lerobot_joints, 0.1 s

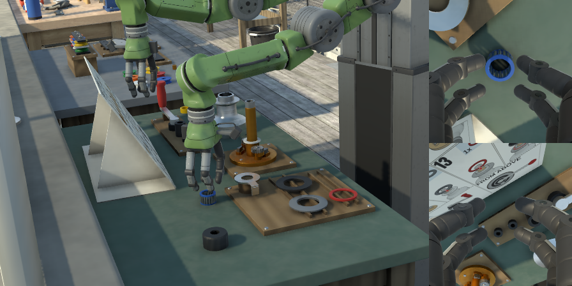R joints 20 -13 78 41 131 133 -106, 490 -344 172, 0 0 -100, -79 -62 0, 30, tips 18 -23 147, 18 23 147, -18 23 147, -18 -23 147. L joints -13 24 31 31 148 104 13, 594 73 52, 0 0 -100, 85 53 -1, 31, tips 18 24 147, 18 -24 146, -18 -24 146, -18 24 146. Torso joints 818. Base. Camera 1449 1293 686, -55 -76 -34, -79 61 -7
{"right_j1.pos": 19.6, "right_j2.pos": -13.4, "right_j3.pos": 77.6, "right_j4.pos": 41.0, "right_j5.pos": 131.1, "right_j6.pos": 132.8, "right_j7.pos": -106.5, "right_grip.pos": 24, "right_thumb_x.pos": 18.4, "right_thumb_y.pos": -22.9, "right_thumb_z.pos": 147.0, "right_index_x.pos": 18.4, "right_index_y.pos": 23.2, "right_index_z.pos": 146.7, "right_middle_x.pos": -18.4, "right_middle_y.pos": 23.1, "right_middle_z.pos": 146.5, "right_ring_x.pos": -18.4, "right_ring_y.pos": -23.5, "right_ring_z.pos": 146.7, "left_j1.pos": -13.5, "left_j2.pos": 23.5, "left_j3.pos": 31.1, "left_j4.pos": 31.3, "left_j5.pos": 147.5, "left_j6.pos": 104.1, "left_j7.pos": 12.7, "left_grip.pos": 25, "left_thumb_x.pos": 18.4, "left_thumb_y.pos": 23.6, "left_thumb_z.pos": 146.5, "left_index_x.pos": 18.4, "left_index_y.pos": -23.7, "left_index_z.pos": 146.4, "left_middle_x.pos": -18.4, "left_middle_y.pos": -24.3, "left_middle_z.pos": 146.1, "left_ring_x.pos": -18.4, "left_ring_y.pos": 23.9, "left_ring_z.pos": 146.4, "t1.pos": 818.1, "forward.pos": 0.0, "left.pos": 0.0, "turn_left.pos": 0.0}

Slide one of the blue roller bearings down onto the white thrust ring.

{"right_j1.pos": 19.6, "right_j2.pos": -13.4, "right_j3.pos": 78.5, "right_j4.pos": 40.8, "right_j5.pos": 130.2, "right_j6.pos": 134.1, "right_j7.pos": -107.4, "right_grip.pos": 24, "right_thumb_x.pos": 18.4, "right_thumb_y.pos": -23.2, "right_thumb_z.pos": 147.1, "right_index_x.pos": 18.4, "right_index_y.pos": 23.0, "right_index_z.pos": 146.7, "right_middle_x.pos": -18.4, "right_middle_y.pos": 23.4, "right_middle_z.pos": 146.6, "right_ring_x.pos": -18.4, "right_ring_y.pos": -23.8, "right_ring_z.pos": 146.8, "left_j1.pos": -13.8, "left_j2.pos": 24.1, "left_j3.pos": 29.8, "left_j4.pos": 32.0, "left_j5.pos": 147.4, "left_j6.pos": 103.5, "left_j7.pos": 13.4, "left_grip.pos": 25, "left_thumb_x.pos": 18.4, "left_thumb_y.pos": 23.5, "left_thumb_z.pos": 146.5, "left_index_x.pos": 18.4, "left_index_y.pos": -22.9, "left_index_z.pos": 146.3, "left_middle_x.pos": -18.4, "left_middle_y.pos": -24.4, "left_middle_z.pos": 146.1, "left_ring_x.pos": -18.4, "left_ring_y.pos": 24.4, "left_ring_z.pos": 146.3, "t1.pos": 811.4, "forward.pos": -0.1, "left.pos": 0.0, "turn_left.pos": 0.0}
